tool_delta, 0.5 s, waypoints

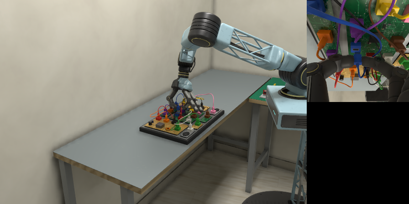R 121 666 1620, -18 93 -32, 82 -4 -57, 10, tips 0 -18 157, 30 126 156, 0 15 159, -30 127 155. Base. Camera 739, -1 36 93, 100 3 0

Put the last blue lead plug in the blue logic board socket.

R505501510500500501490t500522486i500500500m500466475r500501499 B500500500
